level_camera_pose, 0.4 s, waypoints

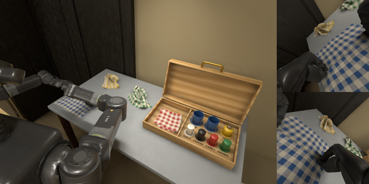R -324 709 769, 0 100 0, 50 0 86, 0, tips 15 44 124, 25 47 125, 7 48 125, -10 40 59, -21 40 54. L -500 709 891, 0 100 1, -62 1 -78, 0, tips 15 -38 125, 24 -48 125, 6 -48 125, -10 -40 60, -21 -41 54. Base. Camera 724, -1 62 79, 100 1 0
R419677442500600500550500586000t500500500i500500500m500500500r500500500l500500500 L375677473500600501438501422000t500500500i500500500m500500500r500500500l500500500 B500500500

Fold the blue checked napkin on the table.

R419677442500600500550500586008t500487500i501517502m500519501r500500502l500500502 L375678473500600500438500422000t502484494i498507497m499506497r500499497l500499497
